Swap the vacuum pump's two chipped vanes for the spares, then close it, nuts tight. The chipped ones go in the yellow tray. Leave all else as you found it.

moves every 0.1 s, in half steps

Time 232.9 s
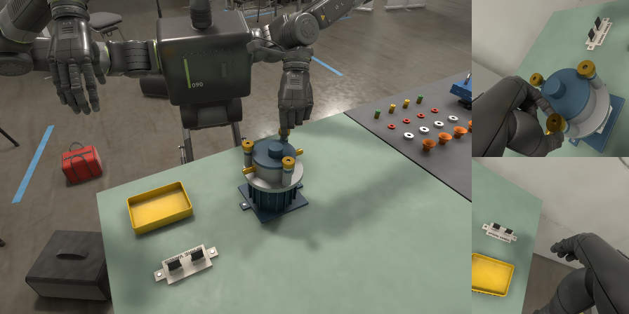C541 R428572388500600500517500401096t515488623i521606624m504606625r487607622l472604602e360565433 L528609401500600501506499600012t515472624i516434625m507456563r490459557l478459551e589543475

L496494500498390498500e451492422
L496494500498388498500e450510402
L496494500498416498500i501510497r499498499e461514420
L498496500498458498500
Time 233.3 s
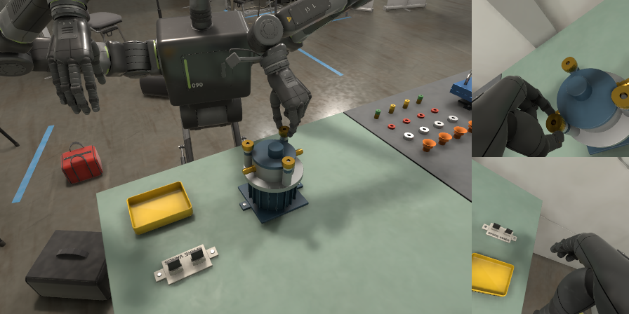C541 R428572388500600500517500401096t515488623i521606624m504606625r487607622l472604602e360565433 L528608401500600500440500580013t515472624i516434625m507455562r490458556l478459551e580544460

L498496500
L500496502500498500500
hold
hold
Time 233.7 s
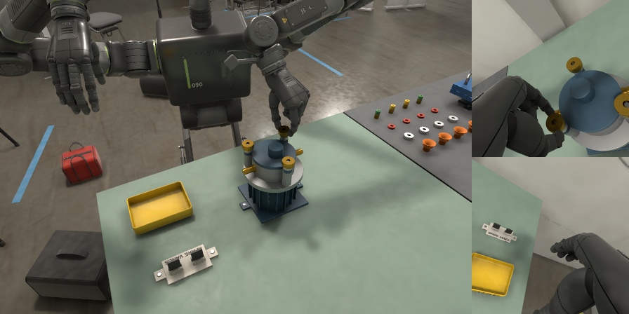C541 R428572388500600500517500401096t515488623i521606624m504606625r487607622l472604602e360565433 L527608400500600500436500577013t516472624i515434625m507455562r490457556l478459551e579544458

L500486500500510500500
L502472502500522500500
L516458513500544500500
L533456525500564500500e579542573
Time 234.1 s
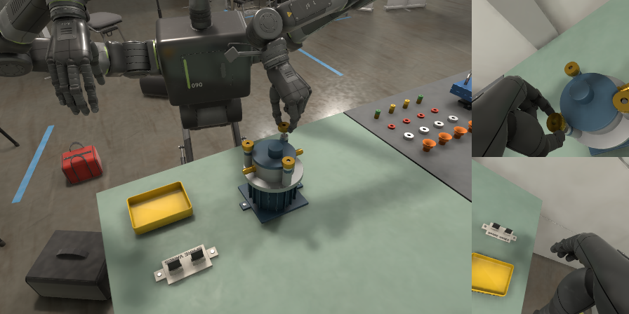C541 R428572388500600500517500401096t515488623i521606624m504606625r487607622l472604602e360565433 L528604401500600500448500586013t517472624i515434625m507455562r490457556l478459551e583544463

L560470544500578500500e608578600
L580488557500586500500t500490497e611608618
L588502561500590500500e597622626
L582514557500588500500e572624615
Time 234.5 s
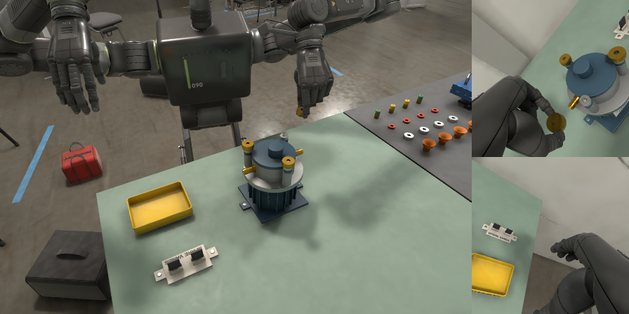C541 R428572388500600500517500401096t515488623i521606624m504606625r487607622l472604602e360565433 L542601410500600500502500600013t516472624i515434625m507455562r490457556l478459551e604563484

L564540547500568500500
L545570534500540500500
L523594519500518500500
L510602508
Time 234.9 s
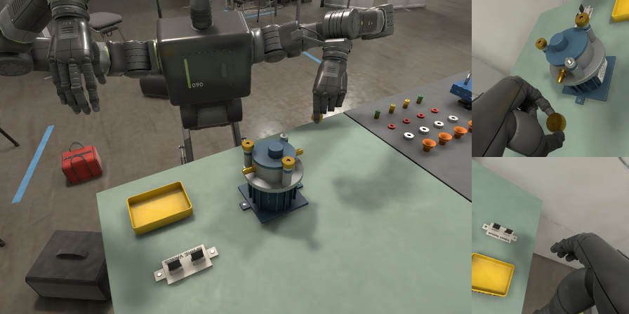C541 R428572388500600500517500401096t515488623i521606624m504606625r487607622l472604602e360565433 L552613417500600500534500594013t516472624i515434625m507455562r490457556l478459551e610581499

L500608502
L498608502
L498606502
L500602502t499490498
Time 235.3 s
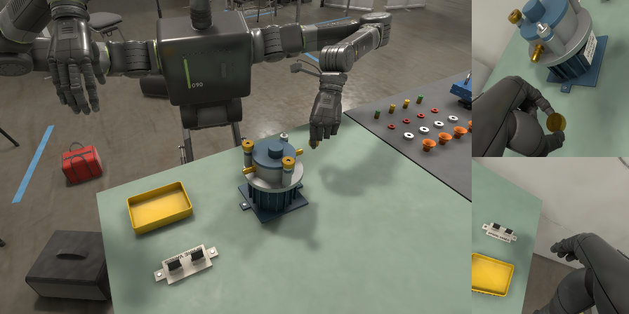C541 R428572388500600500517500401096t515488623i521606624m504606625r487607622l472604602e360565433 L552634417500600500535500594013t516472624i515434625m507455562r490457556l478459551e611587501

L500584502
L500564502
L498542502
L498526500
